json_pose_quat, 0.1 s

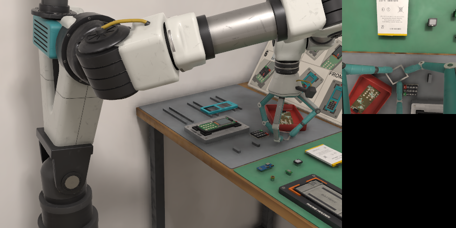R 564 -112 -14, 3 -2 -100, -90 44 -3, 36, tips 0 -24 167, 19 11 167, -23 14 168. Camera -221 -925 537, 44 81 -39, 87 -49 -1
{"arm": {"position": [0.564, -0.112, -0.014], "rotation": [0.006, -0.531, 0.847, -0.014], "gripper": 0.036, "thumb": [0.000, -0.024, 0.167], "index": [0.019, 0.011, 0.167], "middle": [-0.023, 0.014, 0.168]}}

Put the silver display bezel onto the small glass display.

{"arm": {"position": [0.560, -0.106, -0.001], "rotation": [0.006, -0.520, 0.854, -0.014], "gripper": 0.021, "thumb": [0.000, -0.019, 0.165], "index": [0.016, 0.009, 0.166], "middle": [-0.016, 0.008, 0.164]}}
